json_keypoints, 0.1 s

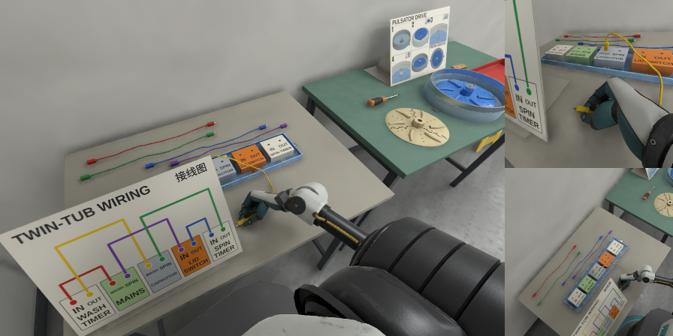R 356 -225 13, 0 69 -72, 100 0 0, 2, tips 16 33 124, 16 56 126, 6 44 70, -9 40 61, -21 39 55. Base. Camera 54 -48 677, 53 -36 -77, -56 -83 0
{"arm": {"points": [356.1, -307.9, 99.7, 345.3, -224.7, 13.3, 367.3, -224.7, 13.3], "thumb": [16.0, 33.3, 124.1], "index": [15.9, 56.5, 125.7], "middle": [6.5, 44.2, 69.6], "ring": [-9.5, 40.3, 61.4], "little": [-20.7, 39.2, 55.3]}, "base": [0.0, 0.0, 0.000]}

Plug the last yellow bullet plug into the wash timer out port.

{"arm": {"points": [356.4, -307.6, 99.6, 346.4, -224.3, 13.2, 367.0, -224.3, 13.2], "thumb": [16.0, 38.3, 123.1], "index": [17.0, 51.3, 124.4], "middle": [6.5, 44.2, 66.6], "ring": [-9.5, 40.3, 58.4], "little": [-20.7, 40.2, 53.3]}}
